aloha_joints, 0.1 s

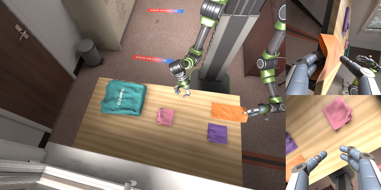R joints 25 14 120 48 -109 118, 527 -333 953, 21 0 -98, -50 -86 -10, 32, tips 0 -25 145, 12 24 146, -12 24 146. L joints 21 8 65 109 -97 74, 540 144 800, 31 -89 -33, 11 -31 94, 33, tips 0 25 146, 12 -26 147, -12 -26 147. Torso joints 568. Base. Camera 1071 -378 2022, -41 -19 -89, -20 97 -11
[0.361, 0.142, 1.133, 1.910, -1.692, 1.298, 0.26, 0.000, 0.025, 0.146, 0.012, -0.026, 0.147, -0.012, -0.026, 0.147, 0.443, 0.246, 2.087, 0.843, -1.908, 2.060, 0.25, 0.000, -0.025, 0.145, 0.012, 0.024, 0.146, -0.012, 0.024, 0.146, 0.568, 0.000, 0.000, 0.000]

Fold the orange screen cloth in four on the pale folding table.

[0.366, 0.147, 1.115, 1.907, -1.701, 1.287, 0.19, 0.000, 0.019, 0.146, 0.012, -0.021, 0.147, -0.012, -0.021, 0.147, 0.443, 0.246, 2.087, 0.843, -1.908, 2.060, 0.26, 0.000, -0.025, 0.145, 0.012, 0.024, 0.146, -0.012, 0.024, 0.146, 0.568, 0.000, 0.000, 0.000]
